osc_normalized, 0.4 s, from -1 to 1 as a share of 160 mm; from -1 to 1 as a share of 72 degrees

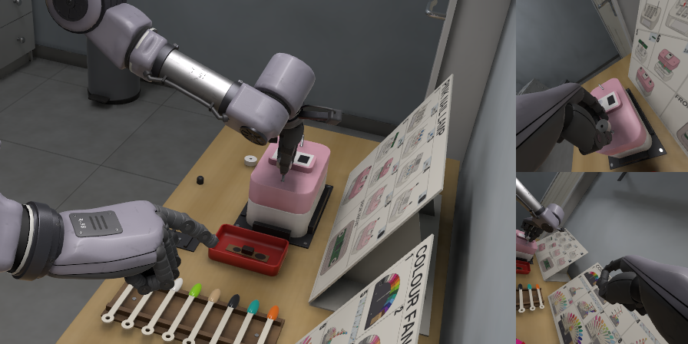R 329 -200 292, 35 33 -88, 64 60 48, 0, tips 32 78 95, 26 110 122, 5 41 64, -11 37 59, -27 36 54. L 329 328 139, 0 1 -100, 19 -98 -1, 18, tips 14 -30 124, 22 -62 125, 5 -64 125, -12 -43 56, -28 -40 50. Base. Camera 539 -686 759, -21 82 -53, 95 30 10

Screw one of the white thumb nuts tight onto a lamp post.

[0.000, 0.000, 0.000, 0.000, 0.000, 0.000, 1.00, 0.000, 0.000, 0.000, 0.000, 0.000, 0.000, 0.000, 0.000, 0.000, 0.000, 0.000, 0.000, 0.000, 0.000, 0.000, -0.001, -0.002, 0.019, 0.000, 0.000, 0.000, 0.93, 0.000, 0.000, 0.000, 0.000, 0.000, 0.000, 0.000, 0.000, 0.000, 0.000, 0.000, 0.000, 0.000, 0.000, 0.000, 0.000, 0.000, 0.000]
